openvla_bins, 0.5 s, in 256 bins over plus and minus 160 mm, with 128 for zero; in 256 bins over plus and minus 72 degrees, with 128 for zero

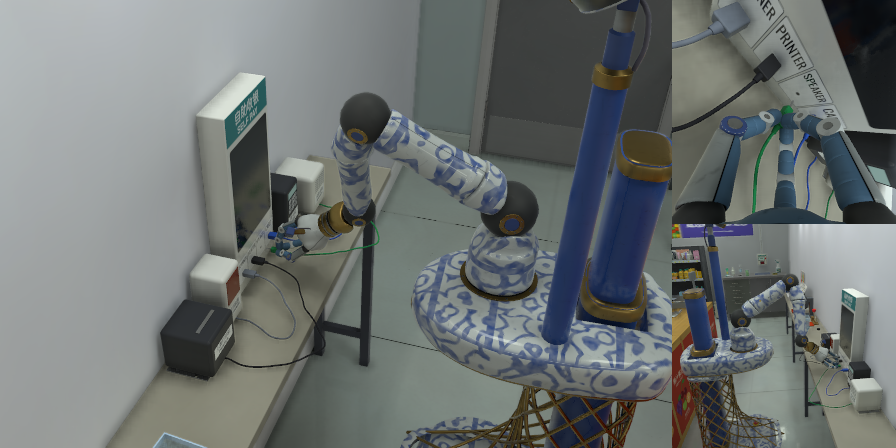R -132 57 1900, -73 35 58, 6 -82 57, 4, tips 0 -12 147, 4 2 142, -10 10 147. Base. Camera 1977, 0 -82 -57

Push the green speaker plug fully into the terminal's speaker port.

128 128 128 128 128 128 0 128 128 128 129 128 128 127 129 129 128 128 128
